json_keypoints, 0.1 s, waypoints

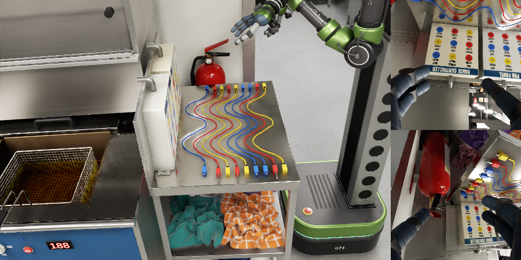R 344 -208 196, 62 29 -73, -42 91 0, 71, tips 0 -45 145, 12 44 147, -12 44 147. L 480 109 312, 80 0 -60, 0 100 1, 72, tips 0 45 146, 12 -44 147, -12 -44 147. Base. Camera 580 1411 878, 6 -80 -60, -100 0 -9
{"right": {"points": [270.1, -242.9, 283.4, 363.7, -249.9, 195.8, 325.2, -167.0, 195.7], "thumb": [0.0, -45.0, 145.5], "index": [11.5, 43.6, 146.8], "middle": [-11.5, 43.6, 146.8]}, "left": {"points": [384.2, 109.3, 383.7, 480.4, 155.2, 312.1, 480.2, 63.6, 311.6], "thumb": [0.0, 44.8, 145.7], "index": [11.5, -43.7, 146.7], "middle": [-11.5, -44.0, 147.0]}, "base": [0.0, 0.0, 0.000]}

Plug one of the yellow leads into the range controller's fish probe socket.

{"right": {"points": [271.1, -242.8, 242.3, 364.4, -250.1, 154.3, 325.7, -166.7, 154.4], "index": [11.5, 43.9, 146.9], "middle": [-11.5, 43.9, 146.9]}, "left": {"points": [384.4, 109.4, 342.3, 480.4, 155.6, 270.4, 480.4, 63.4, 270.2], "thumb": [0.0, 45.1, 145.7], "index": [11.5, -44.1, 147.0], "middle": [-11.5, -44.4, 147.0]}}
